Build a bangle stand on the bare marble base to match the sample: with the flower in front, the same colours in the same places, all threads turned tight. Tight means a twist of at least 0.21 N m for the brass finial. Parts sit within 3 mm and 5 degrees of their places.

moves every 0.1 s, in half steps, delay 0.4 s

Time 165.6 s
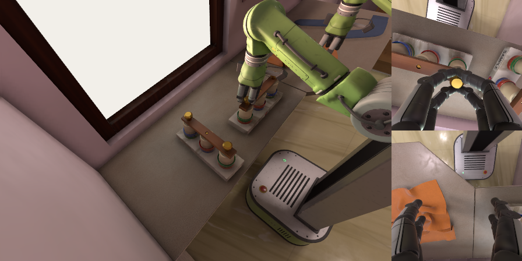C554 R614617423500600500432500426126t518426647i518574647m482574647r482426647e667575371 L533619369500600501445500417000t520503644i518494645m482496646r482505645e584573314

L498498498500610502500e500496500
L498498498500608502500e498502502
L498498500500608502500
Re500498500 L498498500500608500500e500498502
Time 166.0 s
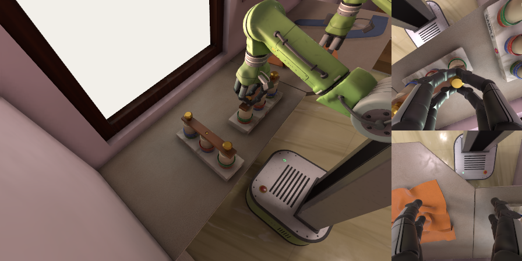C554 R614618423500600500432500426126t518426647i518574647m482574647r482426647e667575371 L533619369501600501402501479000t520503644i518494645m482496646r482505645e584573314

L498498500500608500500e500500502
L498498500500608500500e500500500
L498498500500610500500e500498500
L498498500500610500500e500500500
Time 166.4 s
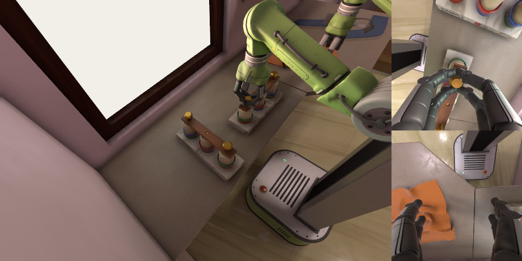C554 R614617423500600500432500426126t518426647i518574647m482574647r482426647e667576371 L533619369500600500416500554000t520503644i518494645m482496646r482505645e584573314

L498498500500608500500e500500500
L500498500500608500500e500500500
L500498500502608500500e500500500
L500498500502608500500
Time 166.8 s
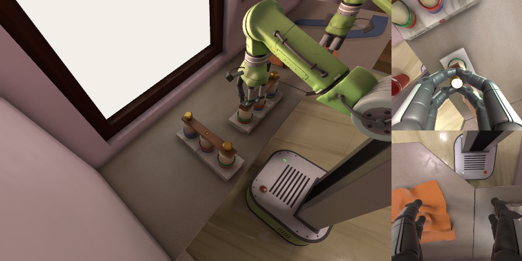C554 R614617423500600500432500426126t518426647i518574647m482574647r482426647e667575371 L533619369501600500478501598000t520503644i518494645m482496646r482505645e584573314

L500498500500608500500t499472479i500542465m500542463e500488498
L500498502500608500500t499480486i500533477m500533475r500467476e500490500
L500498502500602500500t499497497i500512494m500510493r500489493e500494500
L500498500500566500500t499510502i500494501m500492500r500507500
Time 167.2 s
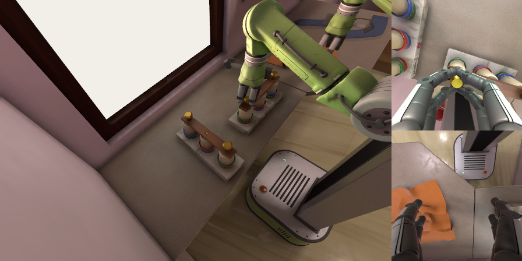C554 R614617423500600500432500426126t518426647i518574647m482574647r482426647e667575371 L533620369501600500553500585000t520503644i518494645m482496646r482505645e584573314

L502498500500526500500t499510502i500492501m500490501r500509501
Lt499509502i500491501
Lt499506502i500492502m500492502r500507502
L500500500500492500500t499502501i500496501m500496501r500503501
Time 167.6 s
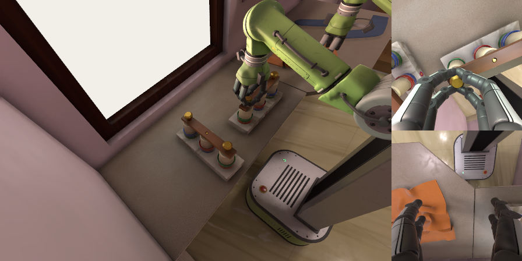C554 R614617423500600500432500426126t518426647i518574647m482574647r482426647e667575371 L533620369500600499596500528000t520505644i518494645m482495645r482506645e584571314

L500500500500456500500i500499500m500499500r500501500
L500500500500414500500i500501500r500499500
L500500500500392500500
L500500500500390500500
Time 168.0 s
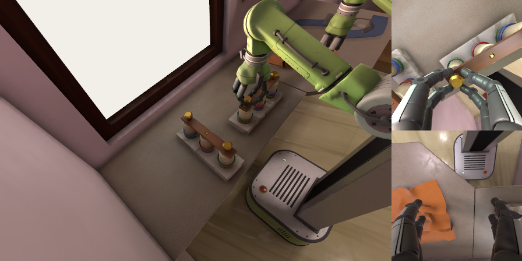C554 R614617423500600500432500426126t518426647i518574647m482574647r482426647e667575371 L533619369500600500597500524014t519515647i518485647m482486647r482515647e584571313

L500500500500390500500
L500500498500388500500
L500500498500388500500
L500498500500388500500
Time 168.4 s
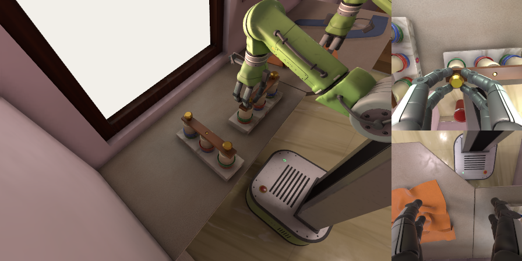C554 R614617423500600500432500426126t518426647i518574647m482574647r482426647e667575371 L533619369500600500567500574014t518515647i518485647m482485647r482515647e584574314

L500498500500388500500
L500500500500388500500e497510504
L500500500500390498500e500500502
L500500500500390498500e500498500
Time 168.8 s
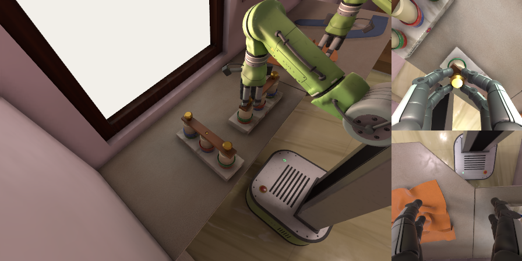C554 R614617423500600500432500426126t518426647i518574647m482574647r482426647e667575371 L533619369500600500493500600014t518515647i518485647m482485647r482515647e583578315

L500500500500388500500e500500500
L500500500500388500500e500502500
L500500500500388500500e500498500
L500500500500390500500
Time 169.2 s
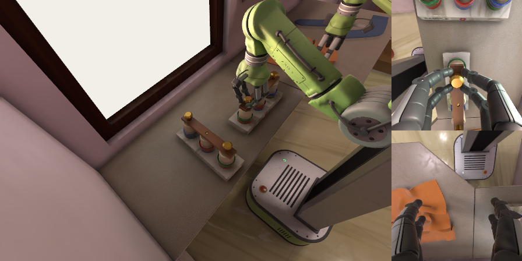C554 R614617423500600500432500426126t518426647i518574647m482574647r482426647e667575371 L533619369500600500424500564014t518515647i518485647m482485647r482515647e582580315

L502500500500390500500e500504500
L500500500500388500500e500500500
L500500500500388498500e500496500
L500500500500388500500t500496500i500503500m500503500r500497500e500498500
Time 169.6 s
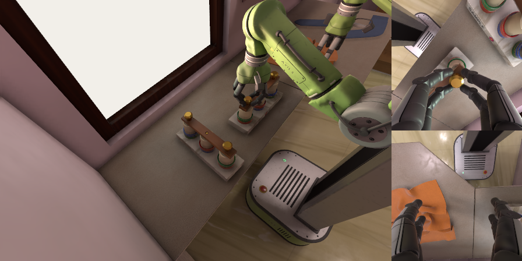C554 R614617423500600500432500426126t518426647i518574647m482574647r482426647e667575371 L533619369500600500401500490014t518515647i518485647m482485647r482515647e583581315

L500498500500388500500t500494500i500505500m500505500r500494500e500500498
L500498500500396500500t500494500i500505500e500500498
L500500500502434500500t500494500i500506500m500505500r500494500
L500500500500474500500t500499499i500501500m500505500r500494500
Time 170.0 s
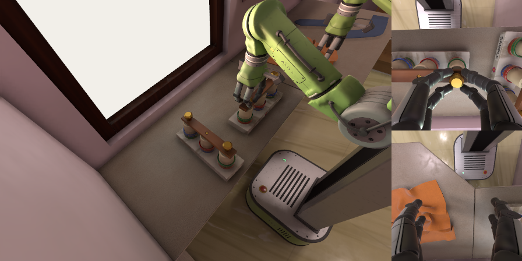C554 R614617423500600500432500426126t518426647i518574647m482574647r482426647e668575371 L533619369500600500438500422014t518515647i518485647m482485647r482515647e582581315

L500500500m500506500
Re500502500 Lt500497499i500502499m500502499r500498499e502492498
L500502500t500484493i500520490m500519490r500481489
L500502500500508500500t500475487i500532481m500530480r500469479
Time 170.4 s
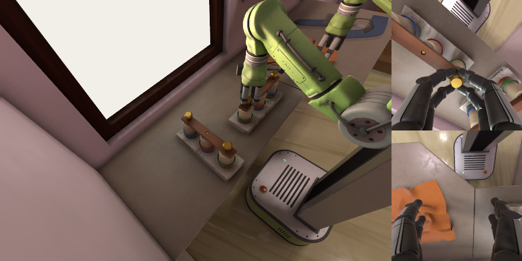C554 R614617423500600500432500426126t518426647i518574647m482574647r482426647e668575371 L533619369499600500492500400003t518509648i518491647m482490647r482509647e582581315

L500500500502542500500t500474484i500535476m500534476r500465475
L500498500500582500500i500534478m500532478r500467477
L500498500500602500500t499477486i500533478
L500498500500606500500t499475483i500537473m500535474r500463473
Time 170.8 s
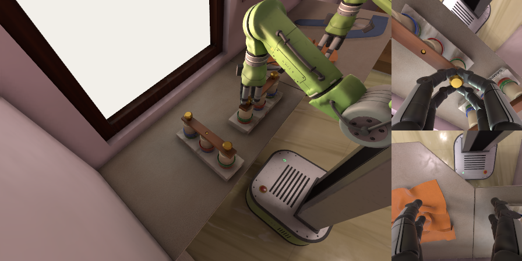C554 R614617423500600500432500427126t518426647i518574647m482574647r482426647e667575371 L533619369500600500493500400000t519506646i518493646m482493646r482506646e583580315

L500498500500606500500t499472481i500540469m500539470r500460469
L500498500500606500500t499470477i500543464m500542465r500457463
L500498500500606500500
L500498498500606502500t499470478r500457464e503490496
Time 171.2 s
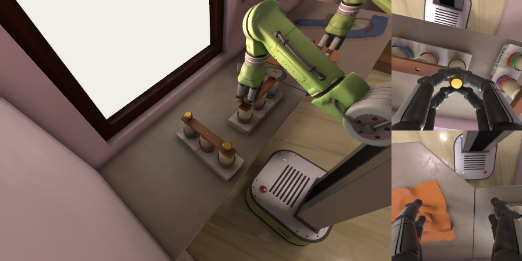C554 R614617423500600500432500426126t518426647i518574647m482574647r482426647e667575371 L533620369500600500440500420000t519504645i518494645m482495645r482505645e583578314

L500496498502606502500
L500496498500606500500e500502500
L500498500500608500500
L500498500500606500500e500500500
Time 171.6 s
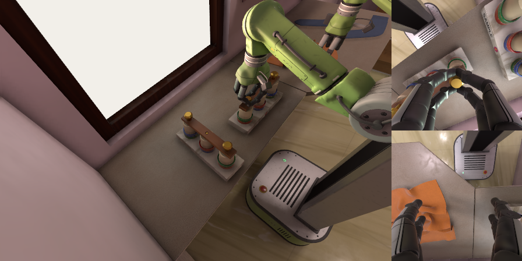C554 R614617423500600500432500426126t518426647i518574647m482574647r482426647e667575371 L533620369501600500401501483000t519503644i518494645m482495645r482505645e584574314

L500498500500606500500e500498500
L498498500500606500500e500500500
L498498500500606500500t499475483i500538472m500536473r500462471e500500500
L498498500500606500500t499478486i500535476m500532477r500465476e500500500
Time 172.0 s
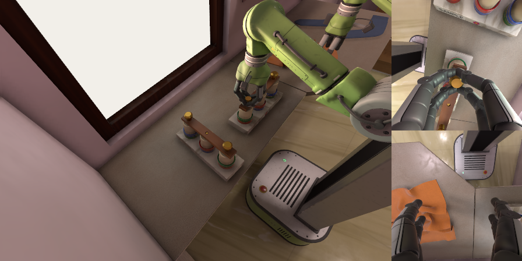C554 R614617423500600500432500426126t518426647i518574647m482574647r482426647e667575371 L533620369500600500418500557000t519502644i518493645m482495645r482505645e584573314

L498498500500608500500t499475483i500539471m500536473r500462471
L500498500500608500500t499478486i500536476m500532477r500465475e500496500
L500498500500608500500t499475483i500539471m500535473r500461470e500504500
L500498500500606500500t499473480i500543466m500538468r500458465
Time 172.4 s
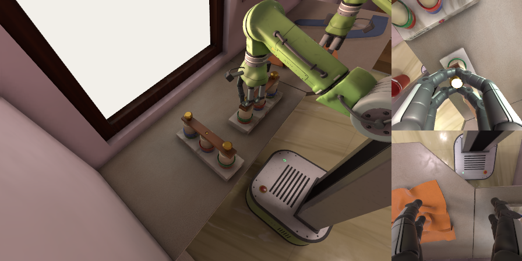C554 R614617423500600500432500426126t518426647i518574647m482574647r482426647e667575371 L533620369500600500479501598000t520502644i518493645m482496645r482505645e584573314

L500498500500606500500t499472479i500545463m500540466r500456463e502488498
L500498502500600500500
L500498502500566500500t498472479
L500500502500528500500
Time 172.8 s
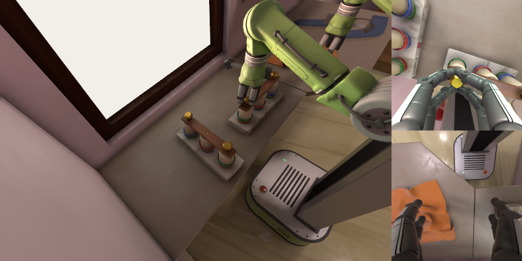C554 R614617423500600500432500426126t518426647i518574647m482574647r482426647e667576371 L533620369500600499552501585000t520502644i518493646m482496644r482506646e584573314

hold
hold
L500500500500496500500t498473480i500544464m500538467r500457464
L500498500500492500500t499484488i500533477m500527480r500468477
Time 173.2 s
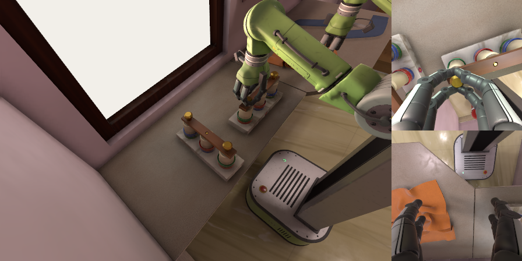C554 R614617423500600500432500426126t518426647i518574647m482574647r482426647e667576371 L533619369500600499590501544000t520501644i518493646m482497644r482506646e584570313

L500498502500490500500t499506499i500506495m500501497r500495495
L500498502500484500500t499522502i500485500m500480502r500517500
L502498500502454500500t499522503i500482501m500478502r500519501
L502498500502420500500t499520503i500480502m500479503r500520502
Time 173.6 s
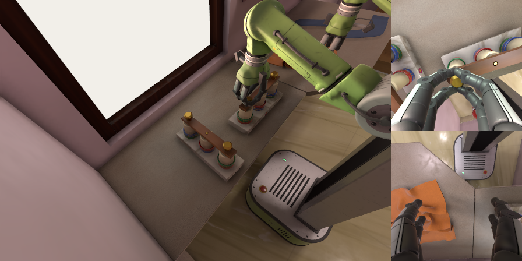C554 R614617423500600500432500426126t518426647i518574647m482574647r482426647e667576371 L533619369500600499590501544000t520501644i518493646m482497644r482506646e584570313

L500500500500402500500t499508501i500489501m500489501
L500500500500400498500i500496501m500496501r500504501
L500500500500400498500
L502500500500406500500t500499500r500499500
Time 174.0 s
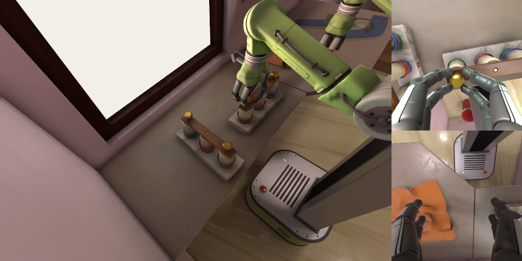C554 R614617423500600500432500426126t518426647i518574647m482574647r482426647e667576371 L533619369500600500576500565024t519521646i518481646m482481646r482519646e584571313

L508500502500438500500m500501500
L514498501
L520498500
L524498501
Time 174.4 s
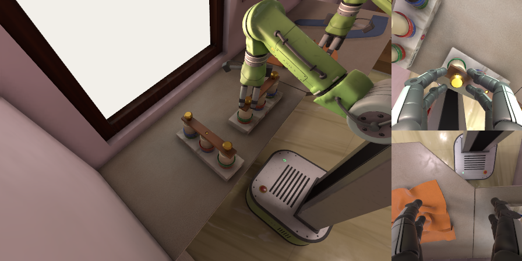C554 R614617423500600500432500426126t518426647i518574647m482574647r482426647e667576371 L533619369500600500515500599036t518526646i518474647m482474647r482526647e583576314

L516498501
hold
L500500500
Lt500495500i500506500m500506500r500495500
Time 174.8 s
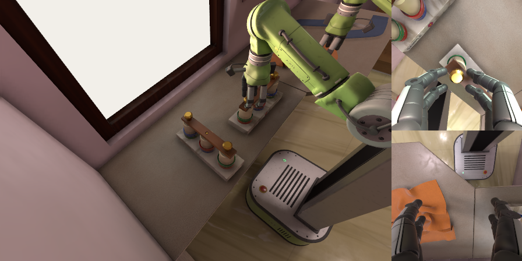C554 R614617423500600500432500426126t518426647i518574647m482574647r482426647e667576371 L536619369500600500496500600035t518525646i518474647m482474647r482526647e584577313

hold
Lr500495500
Lt500495500i500506500m500506500r500495500
Li500501500m500506500r500495500
Lt500501500m500506500r500495500
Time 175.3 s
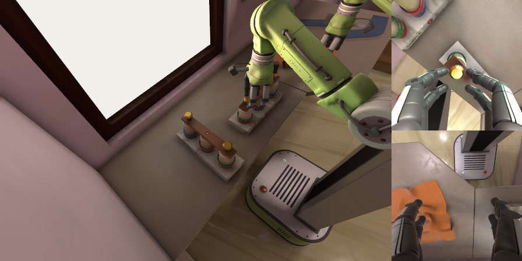C554 R614617423500600500432500426126t518426647i518574647m482574647r482426647e667576371 L538619369500600500497500600031t518523646i518476647m482477647r482524647e584577312

Lt500501500m500506500r500495500
Li500501499m500506500r500495500
Lm500506500r500495500
Lm500506500r500495500
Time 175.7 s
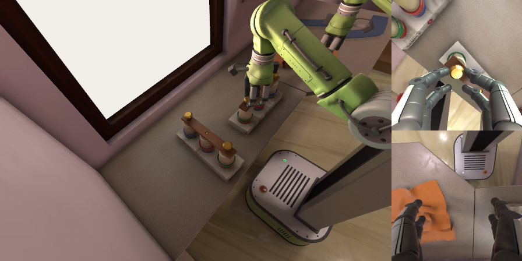C554 R614617423500600500432500426126t518426647i518574647m482574647r482426647e667576371 L538619369500600500497500600025t518520647i518479647m482483647r482518647e584577312

Lm500506500r500495500
Lm500505500r500495500
Lr500495500
Lt500499500r500497500
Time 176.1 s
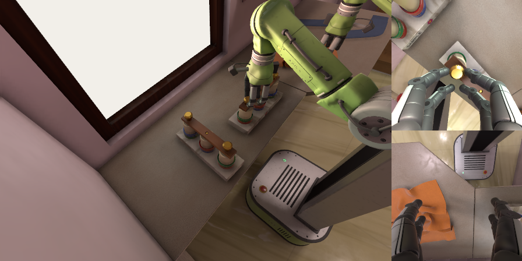C554 R614617423500600500432500426126t518426647i518574647m482574647r482426647e667576371 L538619369500600500497500600026t518521647i518479647m482490647r482512647e584577312

Lt500485494i500520492m500520489r500481490
Lt500472487i500538480m500536474r500465476
Lt500464479i500548467m500545459r500456462
Lt500466480i500547469m500544461
L500498500500506500500t500466480r500457464
L500498498500516500500i500547468
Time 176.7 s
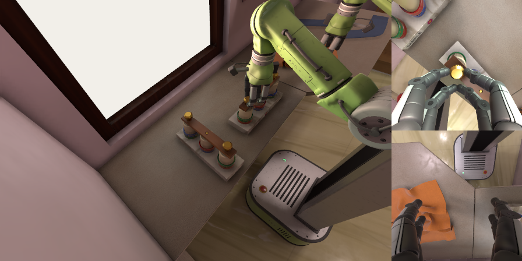C554 R614617423500600500432500426126t518426647i518574647m482574647r482426647e667576371 L538619369500600500497500600022t518519646i518481646m482496647r482507646e584577312

L501498496500526500500
L501498496500530500500
L499498496500530502500
L499498496500530502500
L499498496500524500500
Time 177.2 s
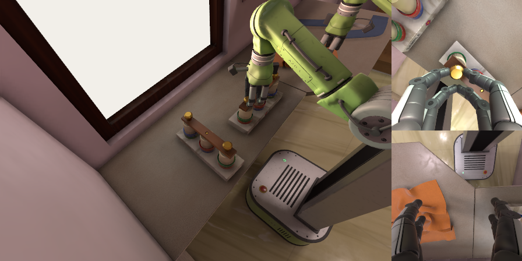C554 R614617423500600500432500426126t518426647i518574647m482574647r482426647e667576371 L538619369501600500504500600020t519517646i518481646m482497646r482506645e584577312

L498498498500514500500
hold
L500498500
hold
